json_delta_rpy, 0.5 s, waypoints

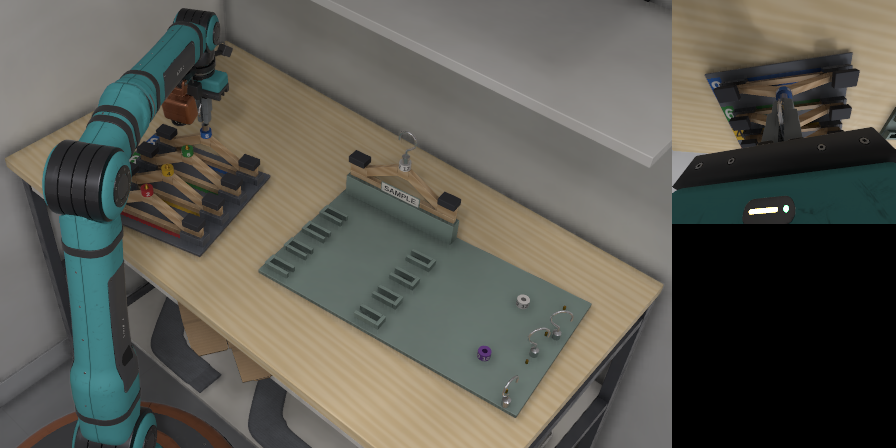R 692 182 150, 0 0 -100, 10 -100 0, 3. Camera -612 -798 1376, 65 32 -69, 46 -89 3

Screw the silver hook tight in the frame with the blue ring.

{"arm": {"position": {"x": -0.3, "y": -0.2, "z": -1.6}, "rotation": {"roll": -0.1, "pitch": 0.1, "yaw": 0.3}, "grip": 0.51}}
